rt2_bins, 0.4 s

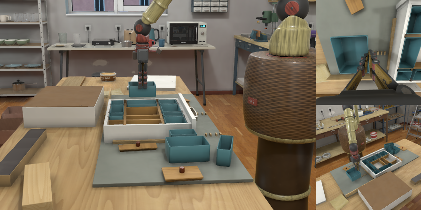R 514 -468 122, 1 0 -100, 29 96 0, 2. Base. Camera 1141 1200 509, -38 -89 -27, -92 39 0

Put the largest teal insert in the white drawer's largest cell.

0 153 192 156 126 128 126 255 128 128 128
